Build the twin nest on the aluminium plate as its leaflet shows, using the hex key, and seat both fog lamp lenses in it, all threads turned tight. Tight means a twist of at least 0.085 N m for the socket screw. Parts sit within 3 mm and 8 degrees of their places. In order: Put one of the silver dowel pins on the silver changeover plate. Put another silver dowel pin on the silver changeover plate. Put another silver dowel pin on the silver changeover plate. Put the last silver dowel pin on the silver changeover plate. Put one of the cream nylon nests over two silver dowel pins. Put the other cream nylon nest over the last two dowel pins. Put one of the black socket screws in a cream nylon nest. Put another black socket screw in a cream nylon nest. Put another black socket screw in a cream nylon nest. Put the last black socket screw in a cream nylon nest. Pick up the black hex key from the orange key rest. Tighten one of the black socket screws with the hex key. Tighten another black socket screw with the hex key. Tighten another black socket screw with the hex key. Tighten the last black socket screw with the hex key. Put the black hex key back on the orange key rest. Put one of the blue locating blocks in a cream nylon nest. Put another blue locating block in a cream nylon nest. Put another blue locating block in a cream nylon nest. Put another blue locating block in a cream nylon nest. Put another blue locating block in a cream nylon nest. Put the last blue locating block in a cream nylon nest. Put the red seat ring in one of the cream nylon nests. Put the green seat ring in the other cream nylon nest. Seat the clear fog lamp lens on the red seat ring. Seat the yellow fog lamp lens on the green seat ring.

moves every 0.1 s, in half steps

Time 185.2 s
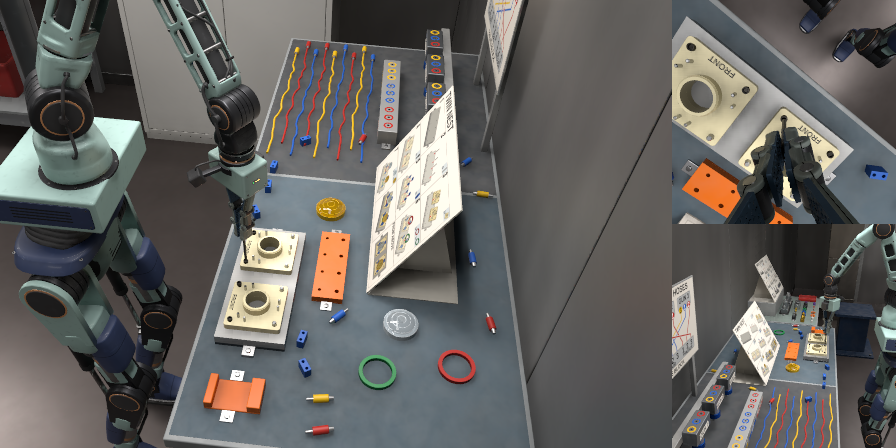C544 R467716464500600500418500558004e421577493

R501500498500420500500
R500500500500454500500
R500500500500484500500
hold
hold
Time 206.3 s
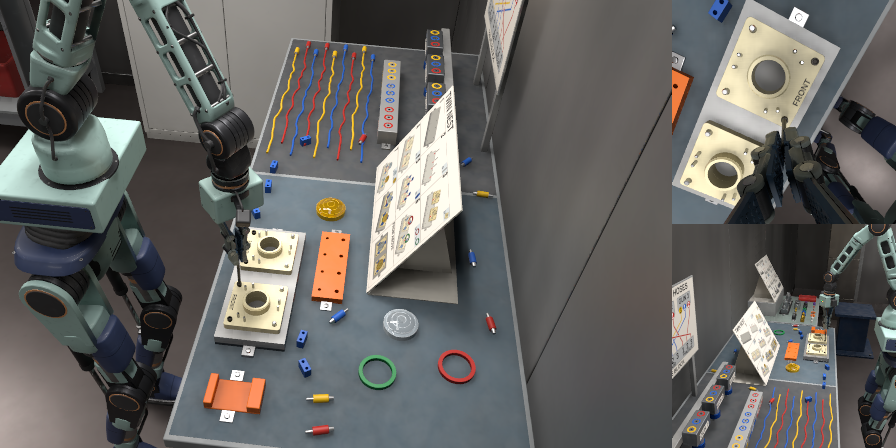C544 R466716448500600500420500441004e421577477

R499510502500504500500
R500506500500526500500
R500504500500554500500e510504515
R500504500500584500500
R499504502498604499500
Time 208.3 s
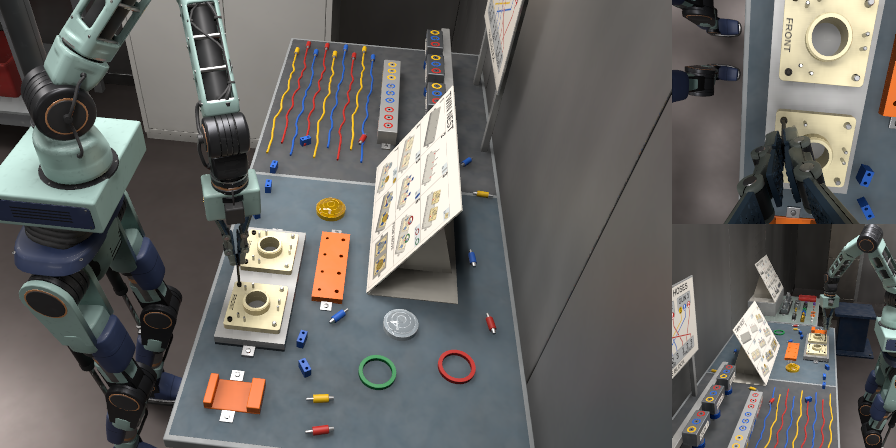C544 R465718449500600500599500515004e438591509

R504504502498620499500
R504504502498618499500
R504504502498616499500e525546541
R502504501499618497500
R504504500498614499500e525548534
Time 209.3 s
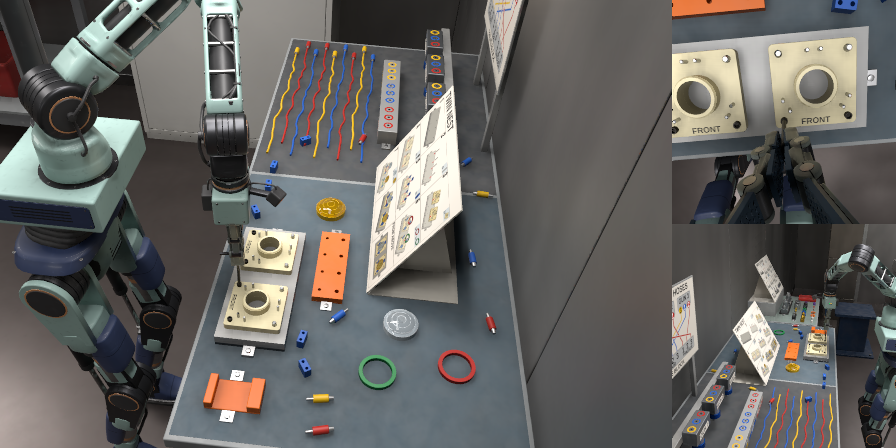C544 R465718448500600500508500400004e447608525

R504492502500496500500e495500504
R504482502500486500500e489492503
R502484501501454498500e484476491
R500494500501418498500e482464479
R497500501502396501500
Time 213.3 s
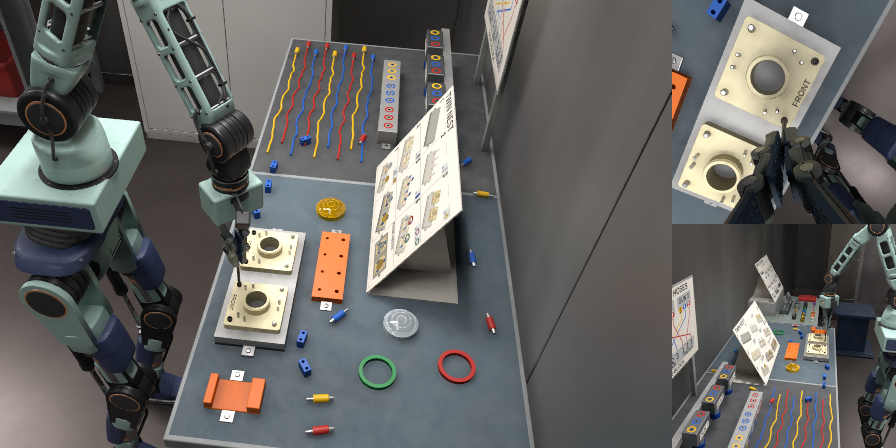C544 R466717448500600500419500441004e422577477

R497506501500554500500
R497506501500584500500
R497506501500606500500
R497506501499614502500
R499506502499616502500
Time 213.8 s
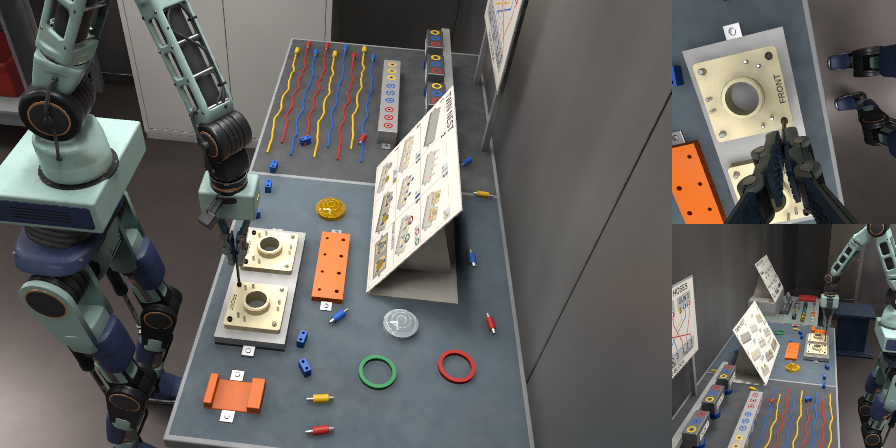C544 R465717448500600500401500516004e423578481

R499506502500618500500
R498506504500618500500
R498504504500618500500e520510534
R498504504500616500500
R501504503500618500500
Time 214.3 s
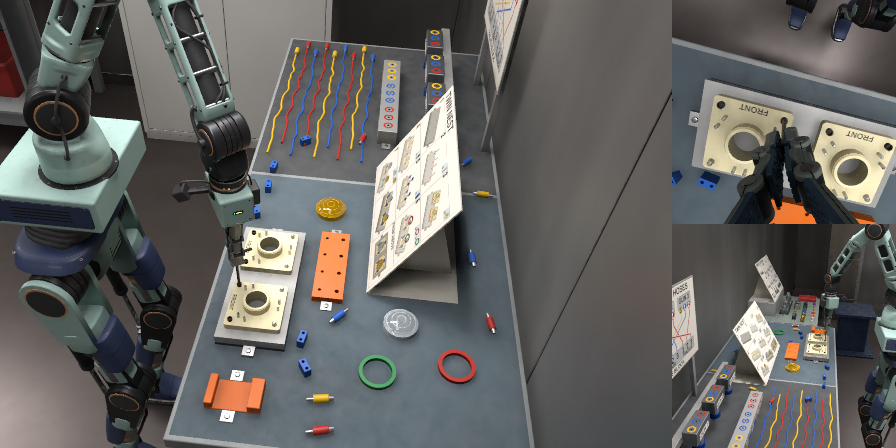C544 R465718448500600500469500595004e427579489

R501504503500618500500
R501504503500618500500e525520546
R501504503500616500500
R503504504500616500500
R503504504500616500500
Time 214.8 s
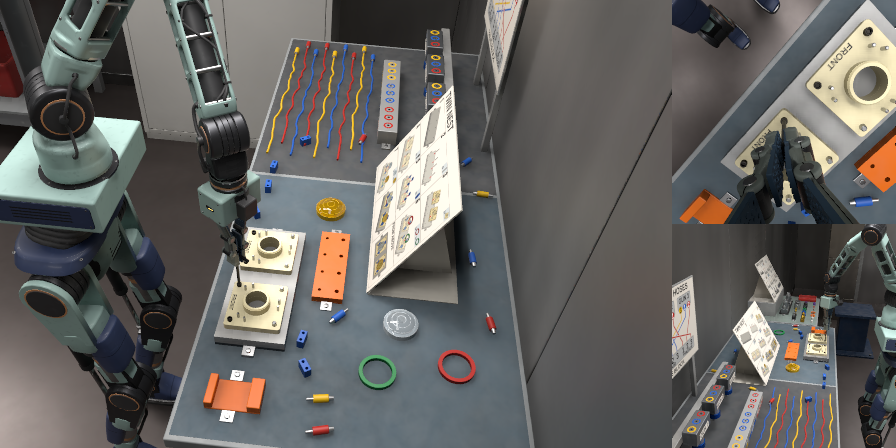C544 R465718449500600500570500571004e433584500

R503504504500616500500e528532549
R503504504498618499500
R504504502498618499500
R504504502500616500500e529542546
R504504500500618500500
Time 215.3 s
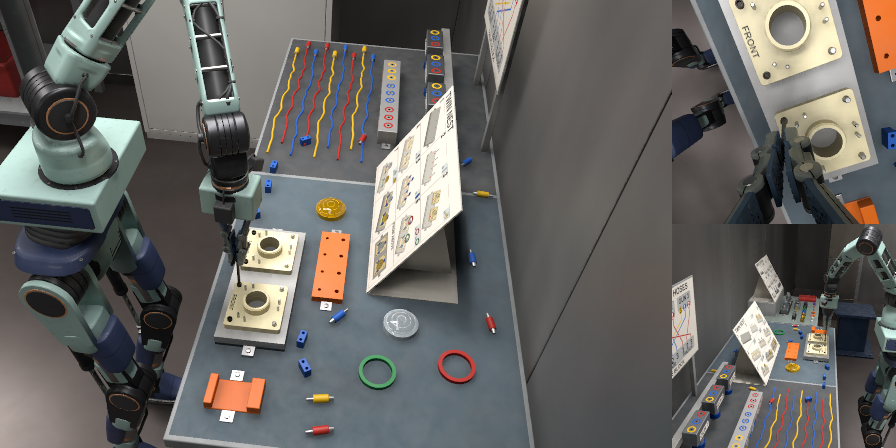C544 R465718449500600500596500472004e439593512

R504504502498620499500
R502504501498618499500e527548542
R503504499499612497500
R503504499500594500500
R502504501500572500500
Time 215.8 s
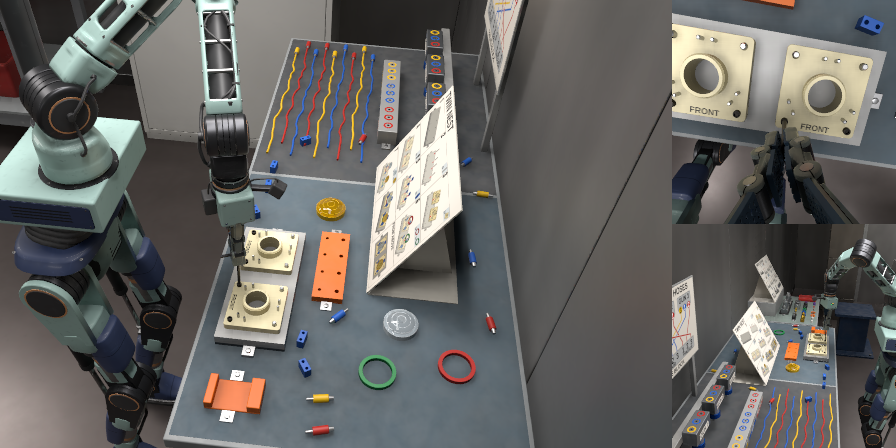C544 R466718449500600500526500403004e445604522

R502504501500542500500
hold
hold
hold
R502492501501496498500e497500505
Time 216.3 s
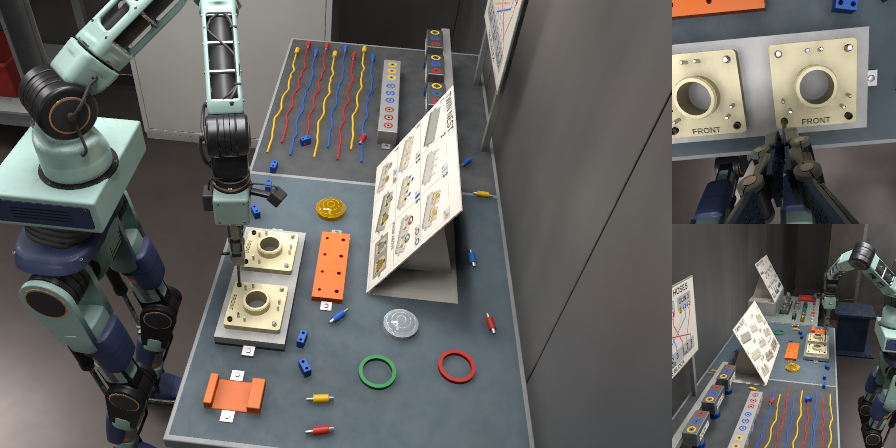C544 R466718448499600500508500400004e446606523

R502484501501488498500e490494506
R503484504500462500500e485480494
R501494503500432500500e482468483
R500500500500408500500
R497500501500392500500
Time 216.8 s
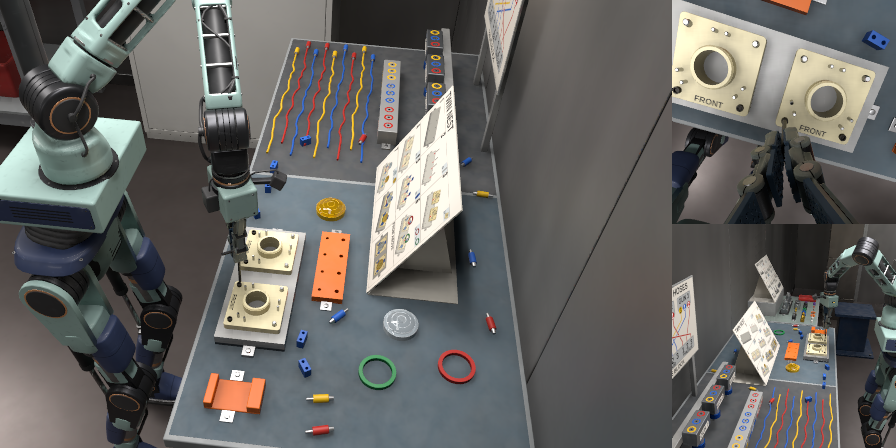C544 R466716449500600500553500415004e442600520

R497500501502384501500
R497500501502380501500e475458459
R499500502500382500500
R497500501500380500500
R496500500500382500500
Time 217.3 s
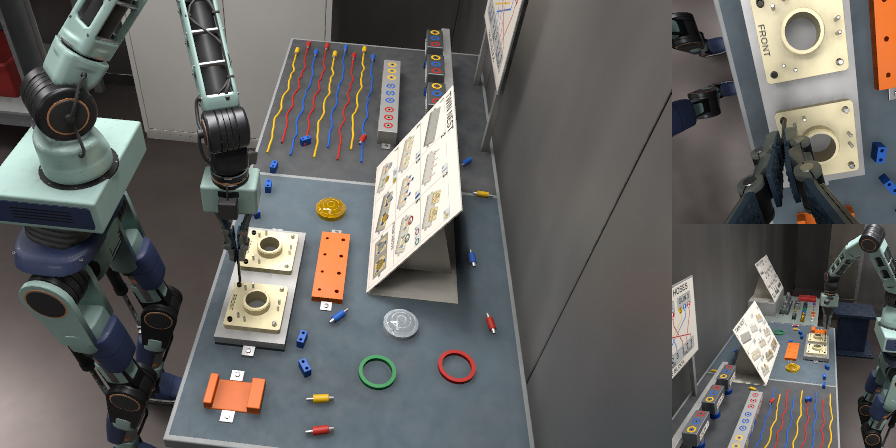C544 R465716449500600500600500510004e435588508

R496500498500380500500e475468454
R498500499500380500500
R498500499501380503500
R497500496501380503500
R499500497500382500500e480484462
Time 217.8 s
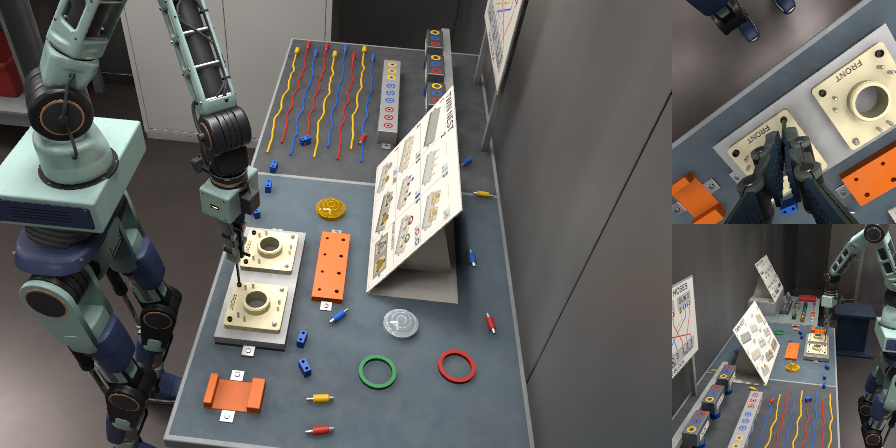C544 R465716449499600500534500594004e428581495

R499500497501382498500
R498500499502384501500
R499500497502380501500
R501500498500382500500e488494473
R503500499500396500500
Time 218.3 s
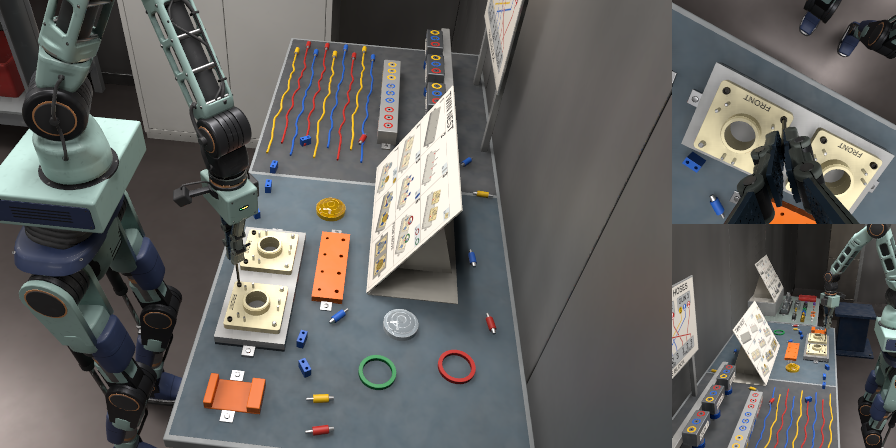C544 R465716448500600500431500572004e424578485

R502500501500418500500
R501500498500452500500
hold
hold
R500500500500500500500
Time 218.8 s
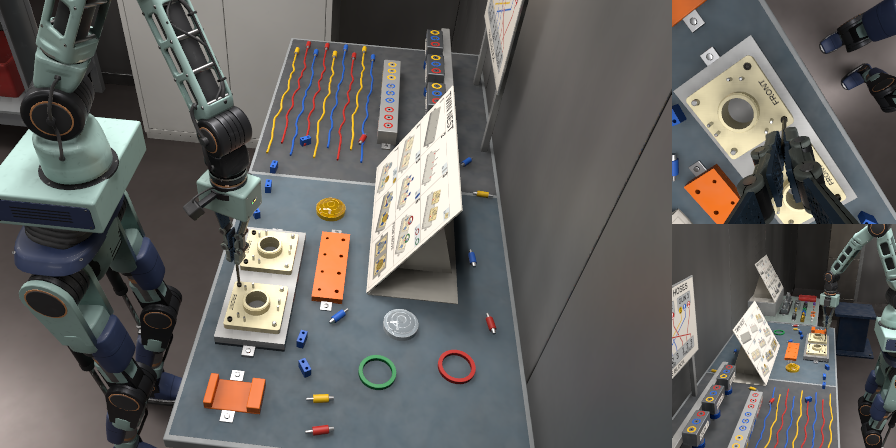C544 R465716448500600500408500540004e423577483

R500502500
R501504498
R501506498
R500510500
R499512502500504500500
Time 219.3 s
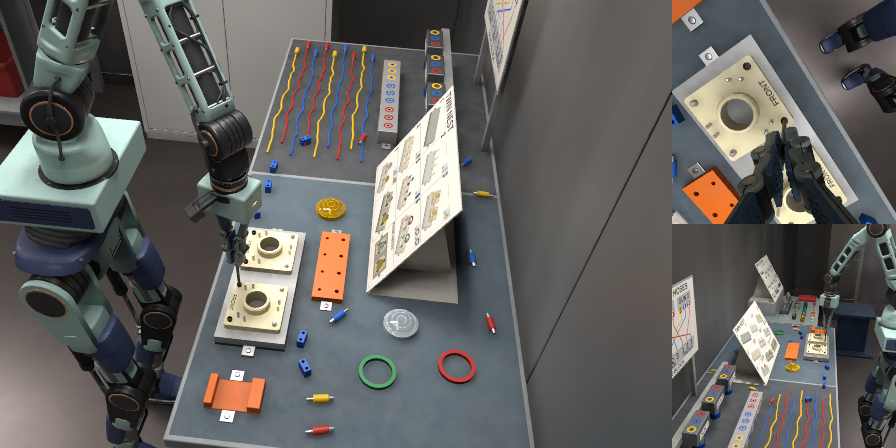C544 R465717448500600500408500540004e424578482

R501508503500528500500
R503504504500558500500
R503504504500588500500
R503504504501610498500e517510532
R501504503499618497500
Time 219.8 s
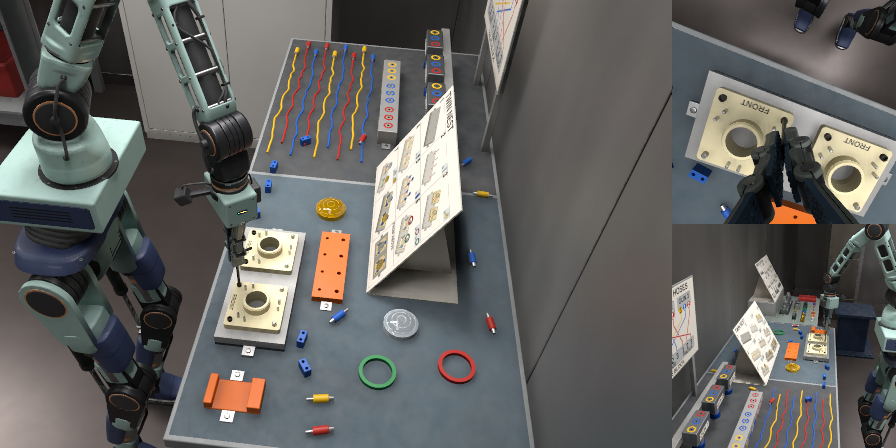C544 R465718448500600500458500591004e427579487

R502504501498620499500
R502502501500620500500
R503502499500620500500e525520541
R502502501498622499500
R502502501496620498500
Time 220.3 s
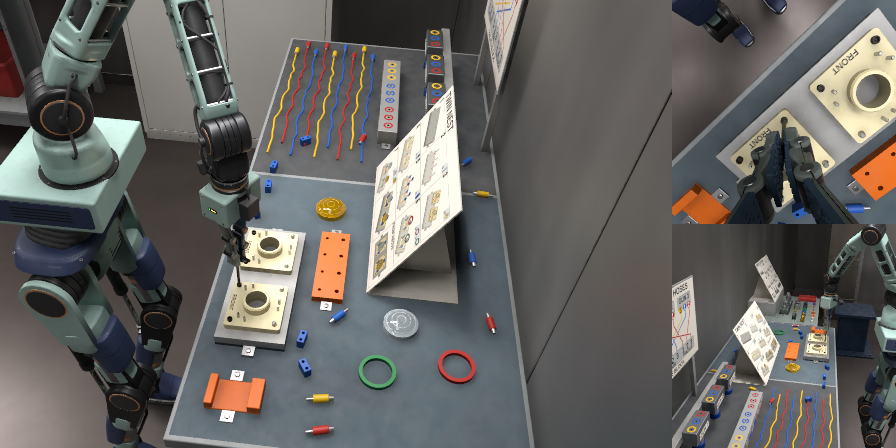C544 R465718449500600500563500578004e432584497

R503502499498620499500e528528549
R503502499498622499500
R503502499498620499500
R502502501498620499500e527540551
R501502498498620499500
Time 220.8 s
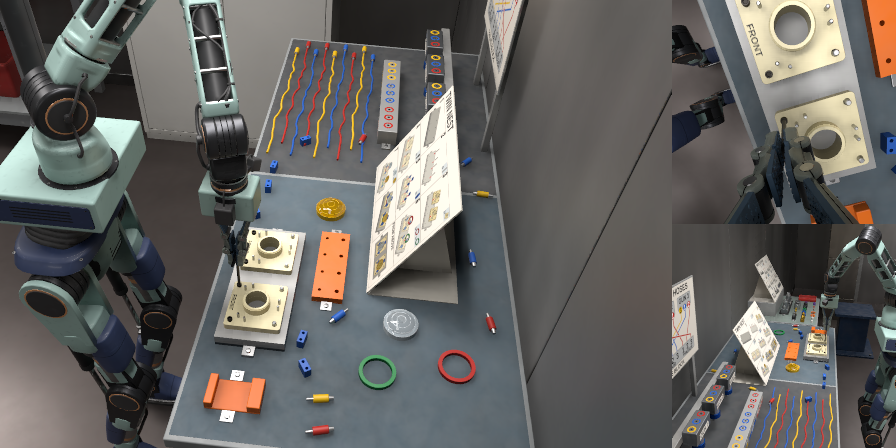C544 R465718449500600501597500476004e439592510

R502502501497620501500
R502502501497620501500
R500502500497616501500e523548545
R500502500498600499500
R500502500498574499500
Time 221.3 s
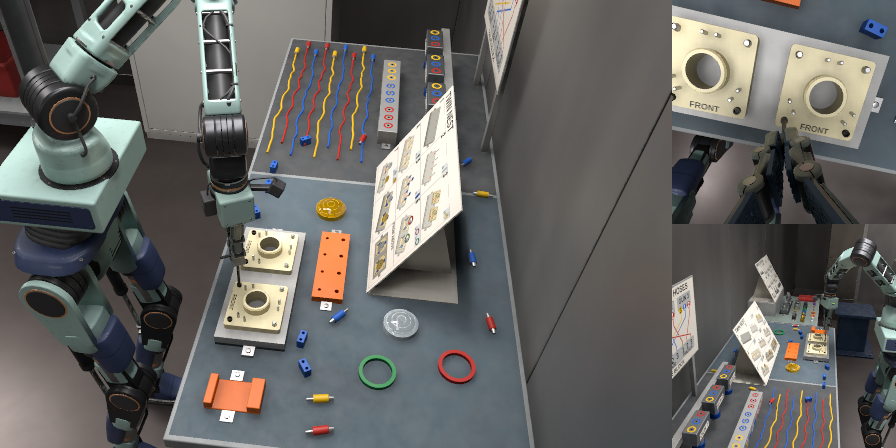C544 R465718449500600500532500405004e445603521

R502502501500542500500
hold
hold
hold
R500500500498490499500e500502504
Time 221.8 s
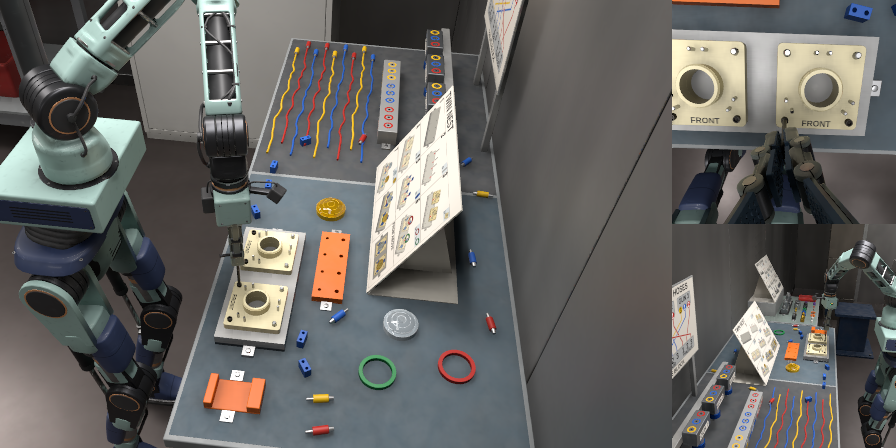C544 R465718449500600500521500402004e446605522

R500496500500480500500
R500488500500484500500
R500482500500490500500
R500488500500474500500
R500498500500448500500
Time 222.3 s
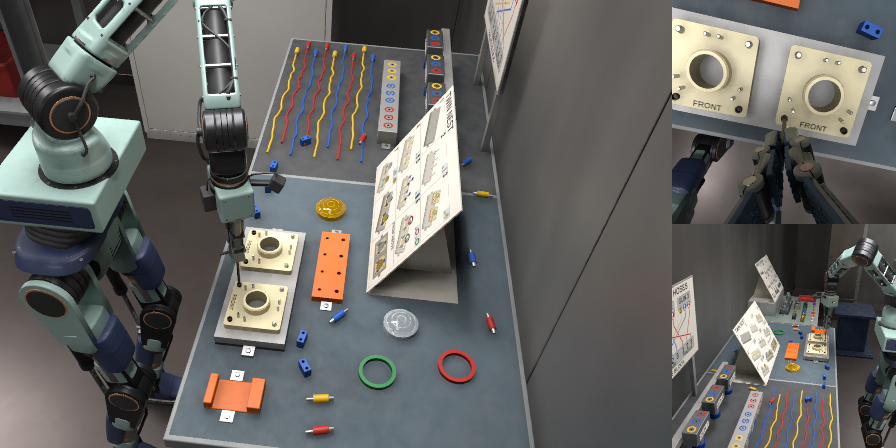C544 R465716449500600500542500409004e444602522

R500500500500420500500
R500500500500398500500e479464468
R500500500500390500500
R500500500501388503500
R498500499501388503500
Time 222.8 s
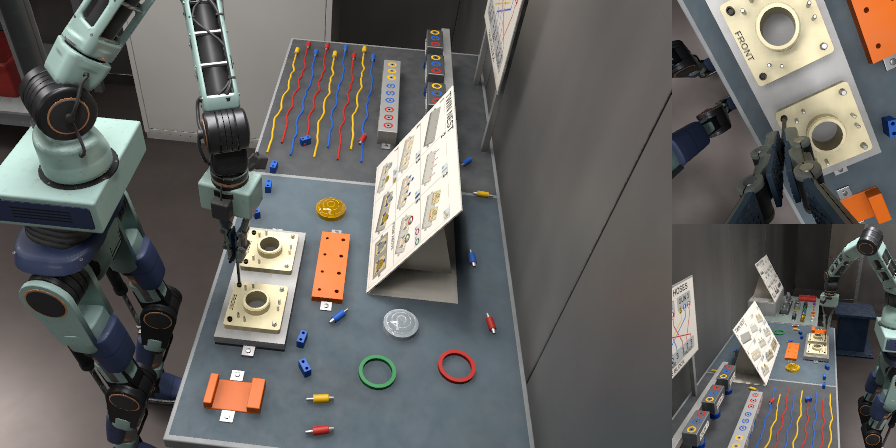C544 R465716449499600500598501483004e438592512

R499500497500390500500e476466457
R500500500500388500500
R500500500502392501500
R500500500502410501500
R500498500500432500500e486486476
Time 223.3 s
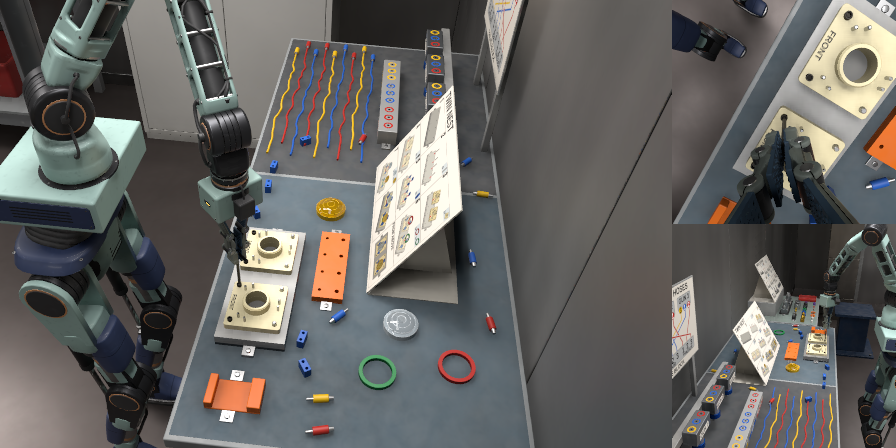C544 R465716448500600500572500570004e432584500

R501498503500464500500
R500500500
hold
hold
R500502500500500500500
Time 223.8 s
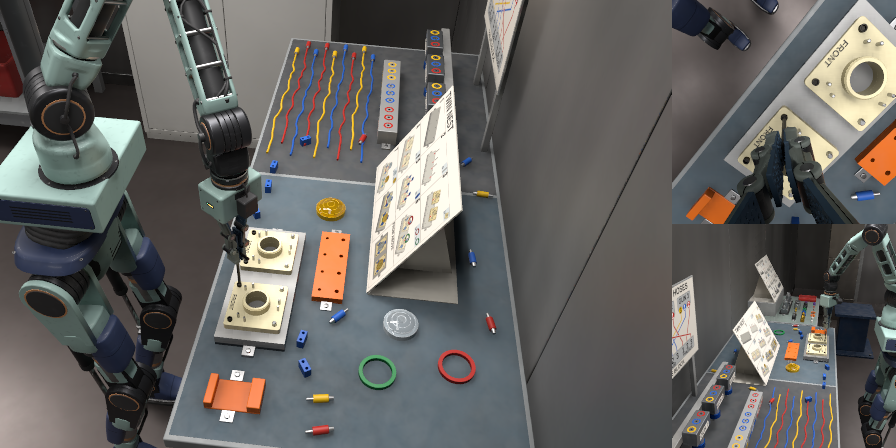C544 R465716448500600500564500577004e431583499

hold
R498506499
R498508499
R500512500
R500512500
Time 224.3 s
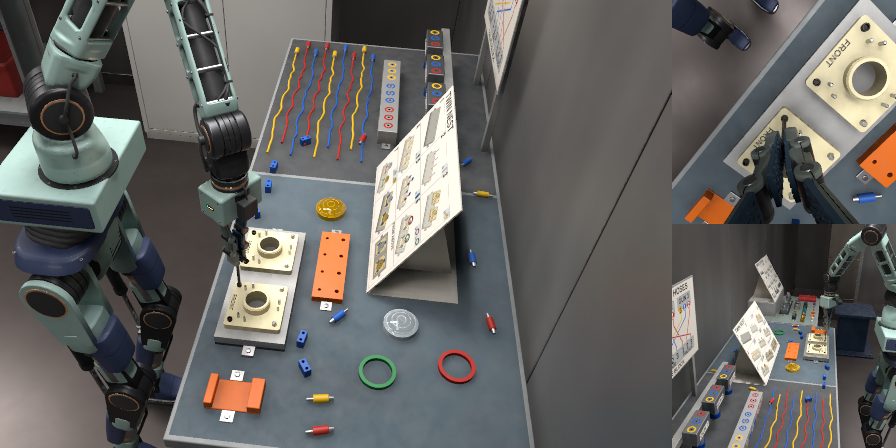C544 R465717448500600500564500577004e432584499

hold
hold
R499500502
R499492502
R498490499
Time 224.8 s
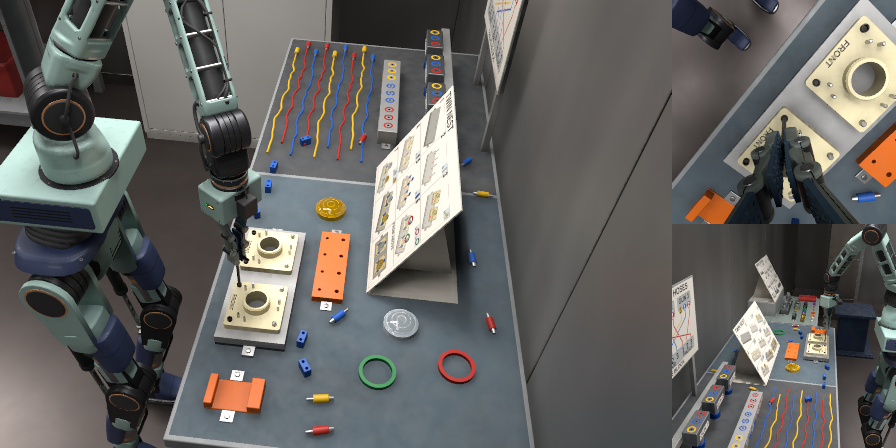C544 R465716448500600500564500577004e431583499

hold
hold
R502500501
hold
R501500503
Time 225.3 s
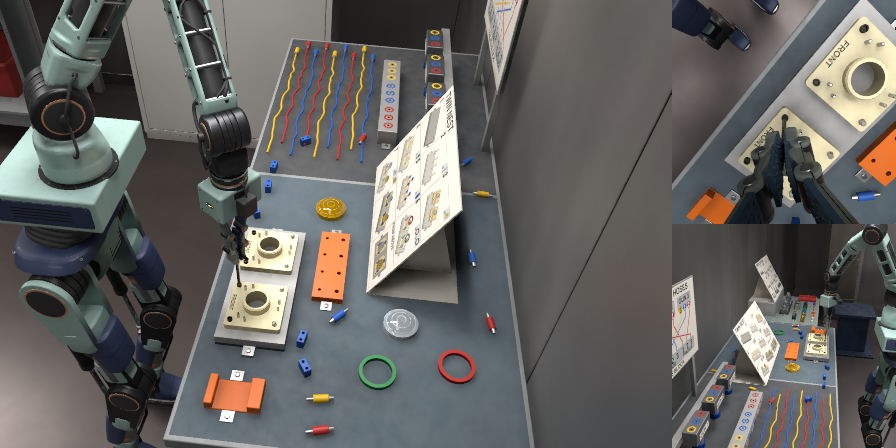C544 R465716448500600500564500577004e431583499

R501502503
R502506501
R500508500
R500510500
R500510500
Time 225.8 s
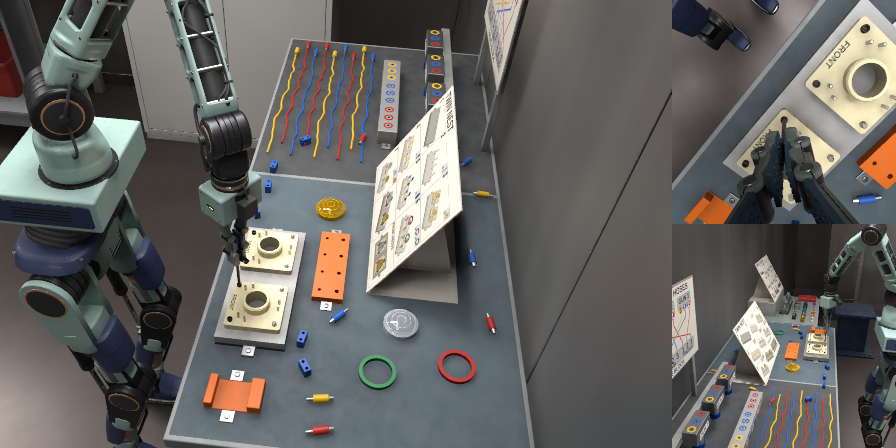C544 R465718449500600500564500577004e432584499

R502508501
hold
hold
R500502500501500498523
R500500500
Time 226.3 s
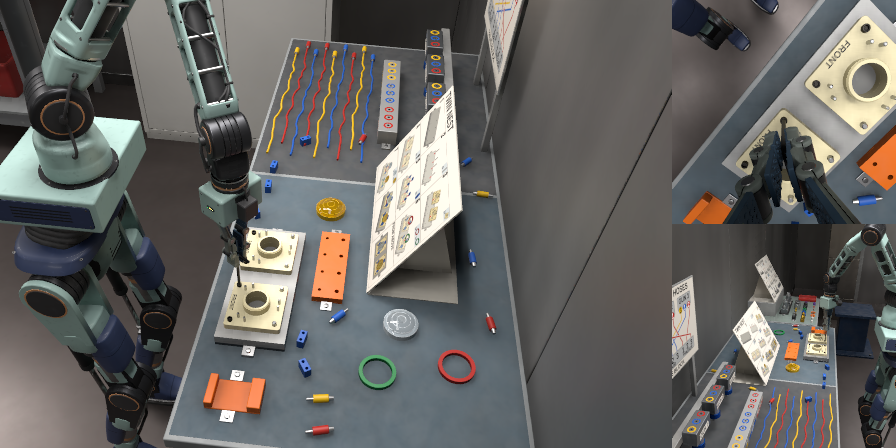C544 R465718449500600500564500577011e432584498

hold
R500496500
R500484500
R500468500
R502454501499502502500
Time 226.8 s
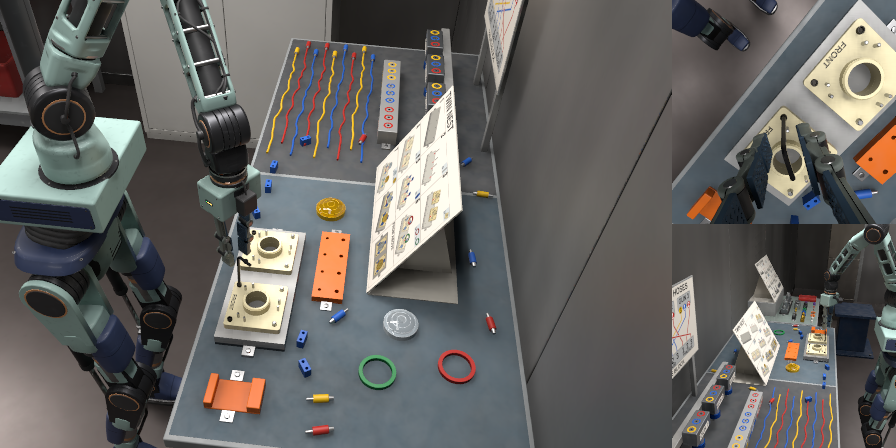C544 R465713449500600500564500577029e429582499

R507446504495510504500e470492534
R516454513482536513500e499524584
R523470520468562521500
R531492526457578524500
R532512525450582520500
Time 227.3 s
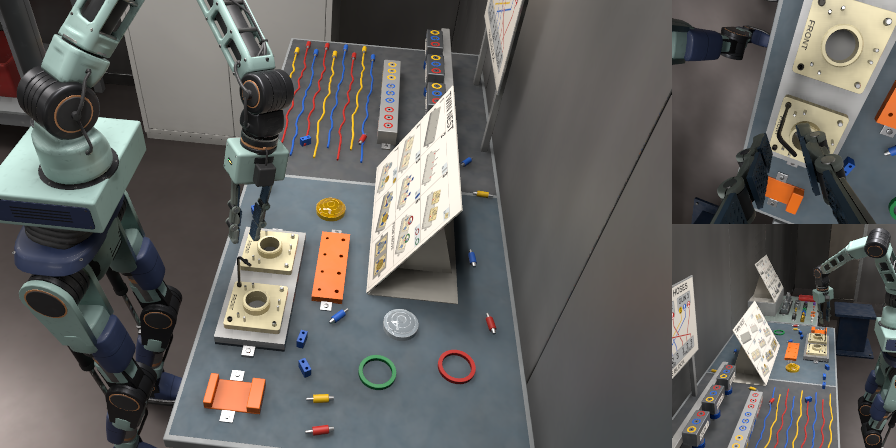C544 R470705453481596480590525535029e432593522

R529528523442584514500
R525536521436582508500
R519540515432574503500e543682579
R511544509432566499500e533678552
R501546498438554496500
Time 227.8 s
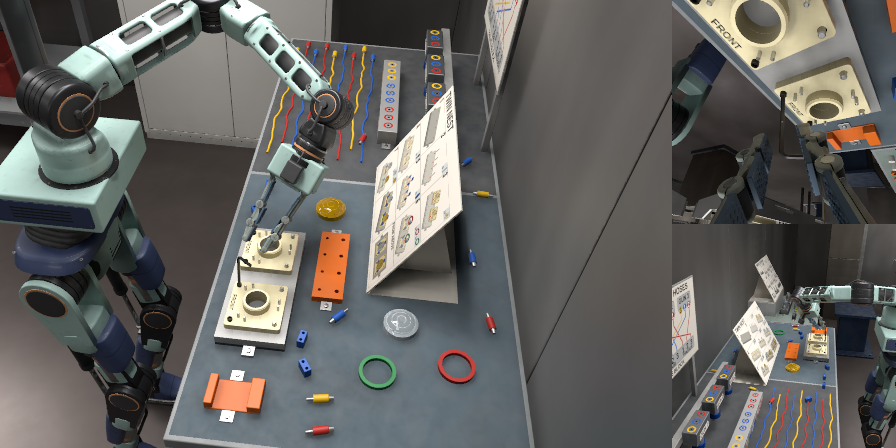C544 R476716457451572451584525453029e446639547

R491542488451540494500
R485532485471524495500
R487522486486510497500
R491512491
hold
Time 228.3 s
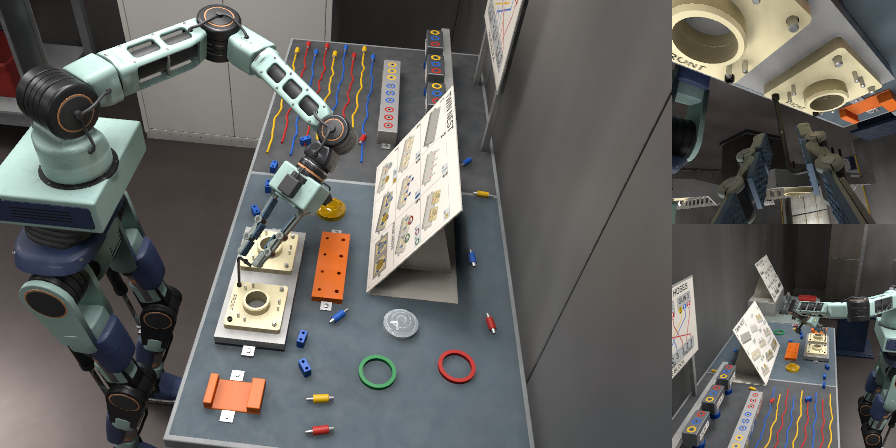C544 R473722454445564446576511436029e447657549

hold
hold
R491508495499500497500
R482516490497500496500
R478522486
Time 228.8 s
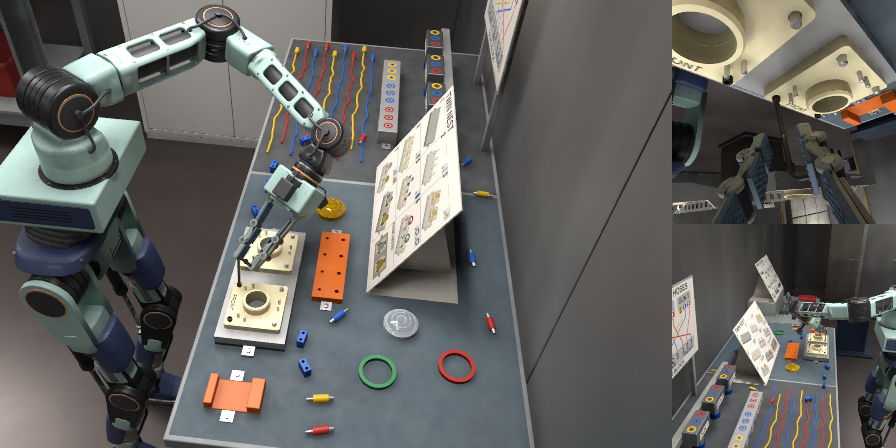C544 R470724453446564445577509436029e447657549

R478524481498500499500
R483520481
R488514489
R496506495
hold
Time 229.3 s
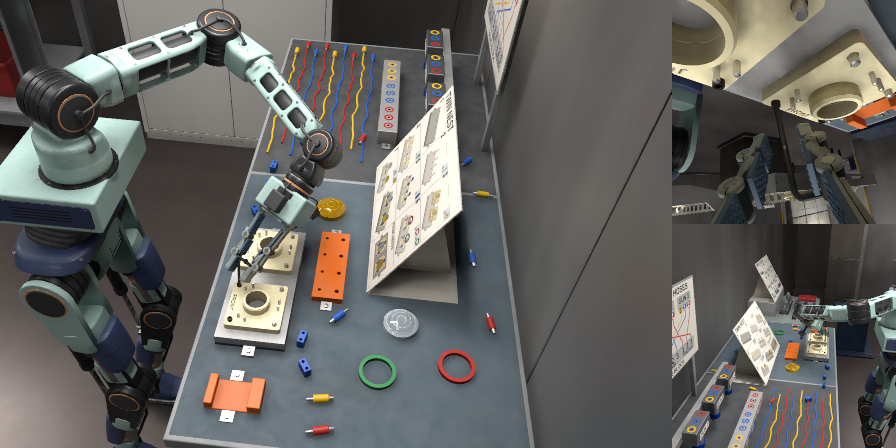C544 R467728449446564445577509436029e447659549

hold
R500500500500500500471
hold
hold
hold
hold
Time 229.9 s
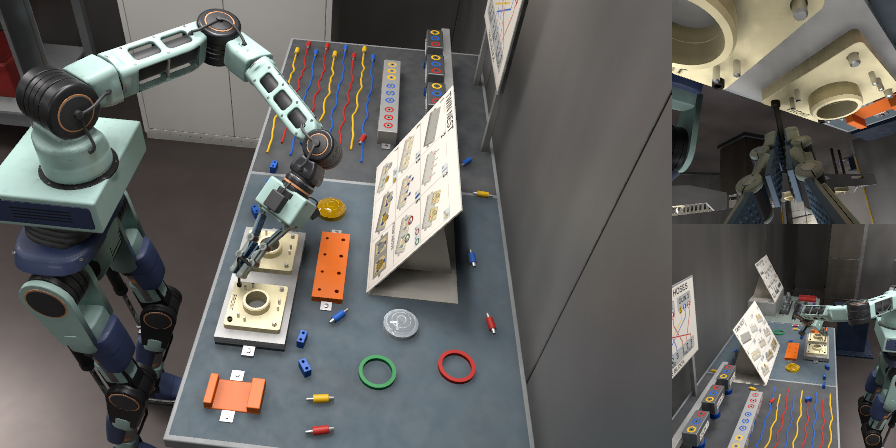C544 R467728449446564445577509436005e447659549

hold
hold
hold
R500484500
R500470496502500501500
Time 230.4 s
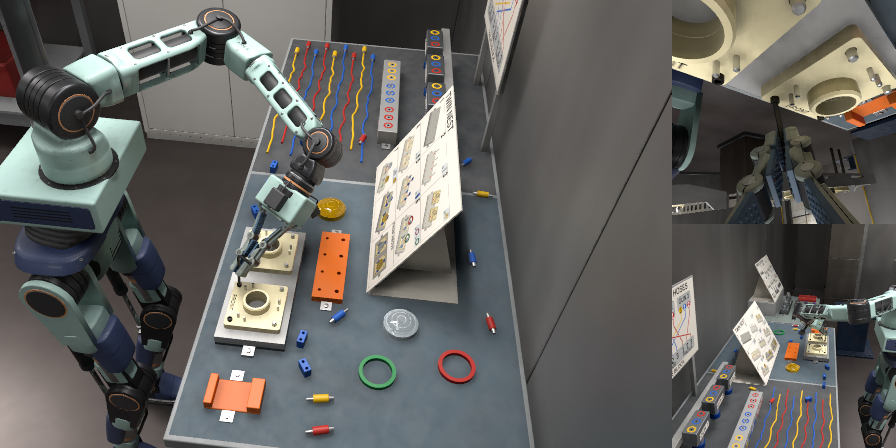C544 R467726449447564445577509436005e447659549

R501462478512494507500e516470484
R502466455525484516500
R502480435543472526500
R501496420559460535500
R501508416568454538500
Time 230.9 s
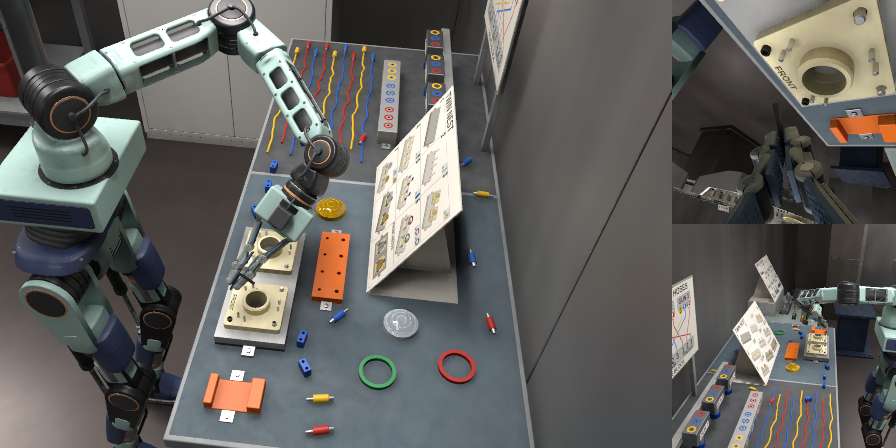C544 R467721434443570457582546466005e458644535

R502514419572450535500
R500518422574446532500e547450366
R499522427574446527500e536464365
R501524428576444524500e527474360
R501524428578444520500
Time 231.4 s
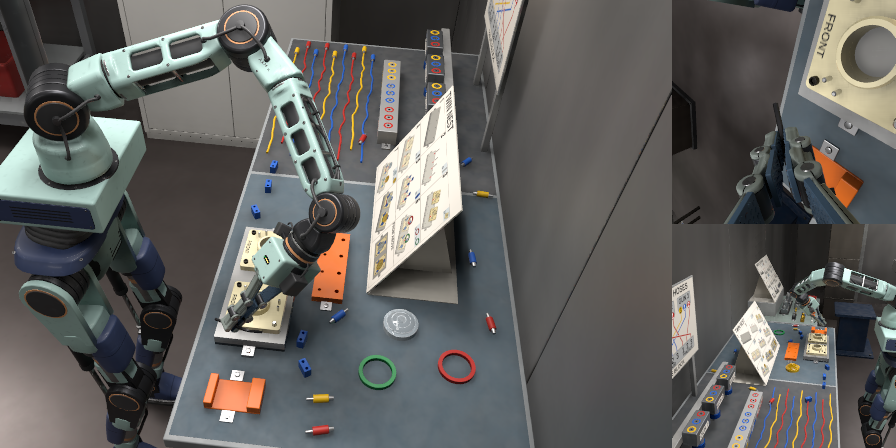C544 R468726413439577479562562547005e470632498

R500528425580444517500
R499530427577444513500
R498534428573446508500
R500534434566452504500
R500534443555462500500
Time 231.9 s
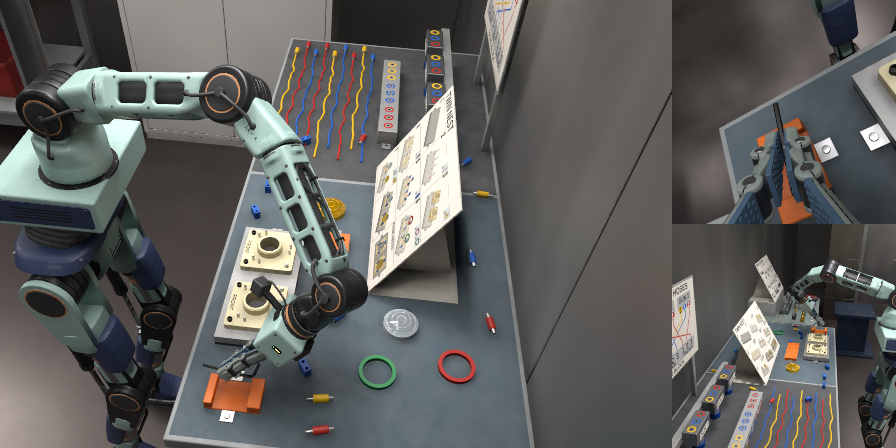C544 R468734394436577501521516596005e469637459

R499532456542472498500
R499528472526482498500
R500522484510492499500
R501512494
hold
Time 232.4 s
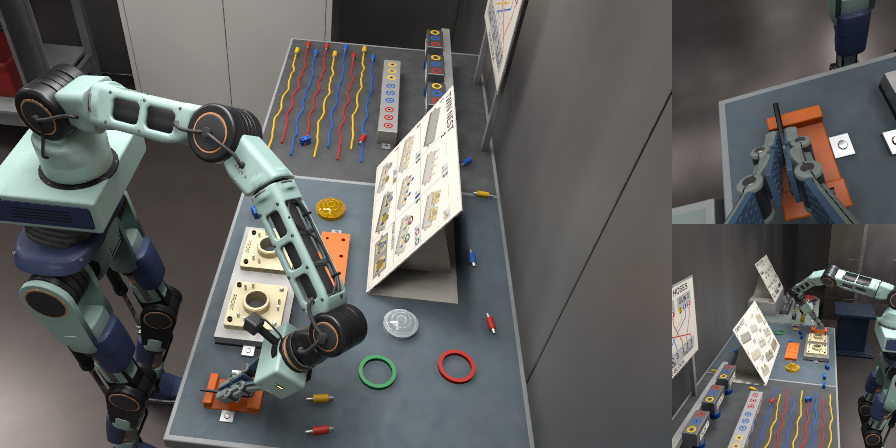C544 R468740388436577506510500600005e466646446

hold
R500500500
R500502500
R503508499
R507512499500504500500
R504516500
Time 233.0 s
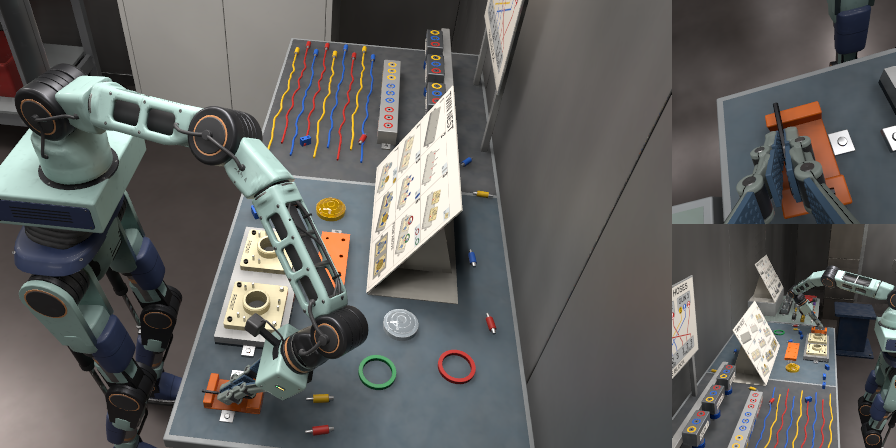C544 R469741388436577507511500599005e466648445

R501516498
R500510500
hold
hold
R500506500500500500516
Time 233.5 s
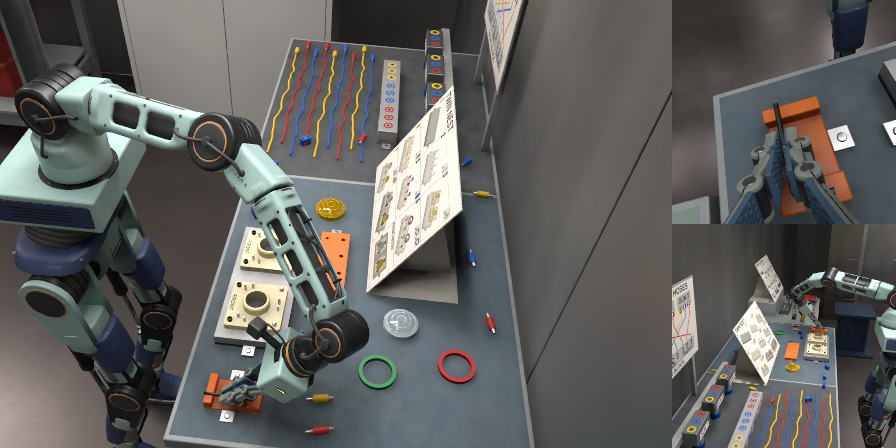C544 R469743388436577507512500599005e466649444

hold
hold
hold
hold
R501500498
R505494498
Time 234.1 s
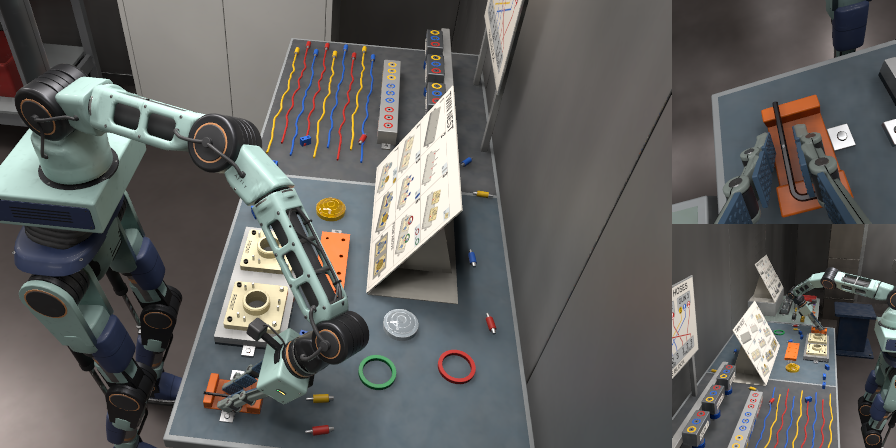C544 R469743388436577507512500599022e466650444

R513484498
R518470501e500494504
R518460508499500497500e504478514
R527452529498502487521e505438532
R544450556493506471500e504394564
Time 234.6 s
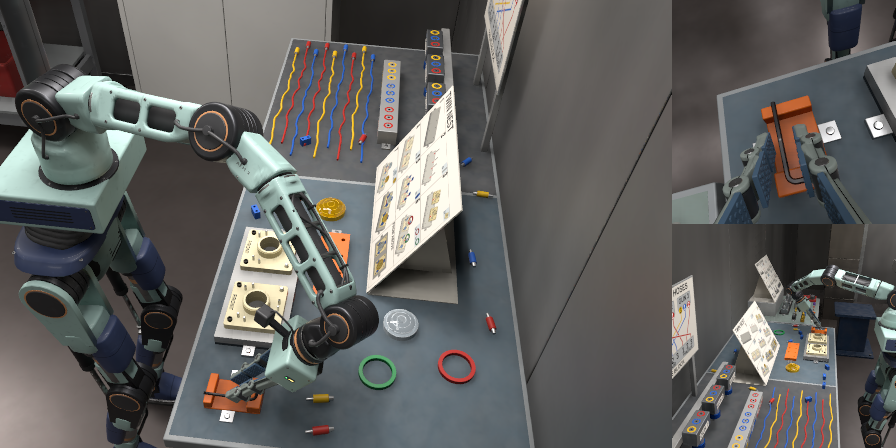C544 R474735391440579507512501599023e466643448

R559456579489508457500
R567468590490510449500
R570484593489512446500
R567500590491512447500
R559516579493510455500
